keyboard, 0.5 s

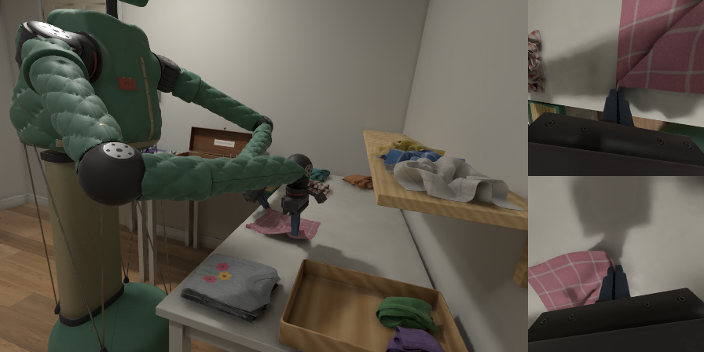R 131 390 826, 7 100 1, -45 3 -89, 2. L 40 410 1098, 48 81 33, -51 56 -65, 2. Base. Camera 1213, 2 25 97, 100 -8 0

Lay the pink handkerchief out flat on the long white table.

R> d9 f1 s8 x2 L> x2
